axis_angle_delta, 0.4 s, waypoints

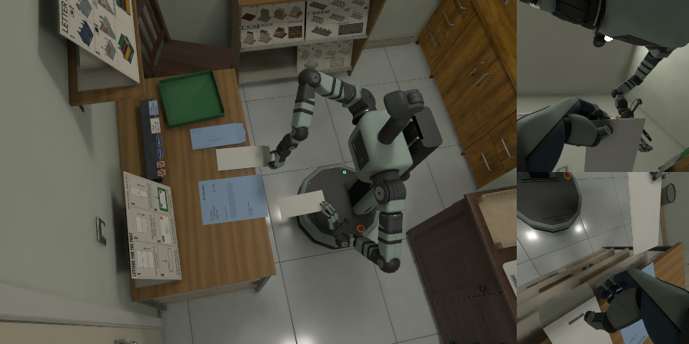R 481 -91 891, 37 -55 -75, -1 81 -59, 32, tips 13 17 104, 18 62 105, 4 62 105, -10 62 102. L 294 161 853, 50 -86 -2, -1 2 -100, 0, tips 13 -40 102, 20 -51 105, 5 -50 105, -8 -36 47. Base. Camera 804 616 2589, -13 -35 -93, -98 19 7

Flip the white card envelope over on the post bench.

right position: 2.6 -6.0 -0.3; rotation: 0.80 0.06 -0.60 29.9; gripper: 3.3; thumb: 0.0 0.0 0.0; index: 0.0 0.0 0.0; middle: 0.0 0.0 0.0; ring: 0.0 0.1 0.0
left position: 0.0 0.0 0.0; thumb: 0.1 -0.8 -0.3; index: -0.1 0.6 -0.2; middle: 0.0 0.5 -0.2; ring: 0.0 0.0 0.0
